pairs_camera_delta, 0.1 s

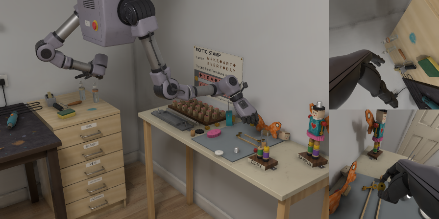R 418 66 1796, 30 79 54, 45 38 -81, 8, tips 14 29 124, 22 60 125, 5 44 64, -12 42 57, -27 39 52. L -495 -195 2242, -89 38 26, -23 13 -96, 96, tips 15 12 123, 26 -105 124, 5 -106 125, -16 -106 122, -40 -102 103. Base. Camera 1643, -3 -93 -37

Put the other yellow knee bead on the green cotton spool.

R: position x=-1 y=-4 z=-44 rotation rx=+0.0 ry=+8.7 rz=+3.9 grip=-8 thumb thumb_x=+3 thumb_y=+11 thumb_z=-3 index index_x=-1 index_y=-11 index_z=-4 middle middle_x=+0 middle_y=+1 middle_z=-1 ring ring_x=+0 ring_y=+0 ring_z=-1 little little_x=+0 little_y=+1 little_z=-1 | L: position x=+0 y=+0 z=+0 | base forward=+0 left=+0 turn_left=+0.0
